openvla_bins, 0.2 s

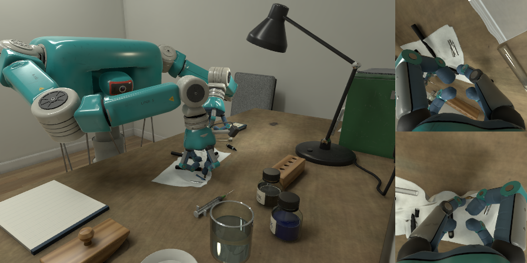R 18 103 662, 15 93 35, -83 31 -46, 5, tips 0 1 123, 19 0 91, 0 19 91, -19 0 91. L 37 10 847, -19 96 -22, -8 21 97, 6, tips 0 0 124, 20 0 91, 0 -19 91, -19 0 91. Camera 315, -1 -95 -31

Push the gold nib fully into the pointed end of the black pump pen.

129 127 129 128 128 128 18 128 127 128 128 128 128 128 128 128 128 128 128 128 128 128 128 128 128 12 128 128 128 128 128 128 128 128 128 128 128 128
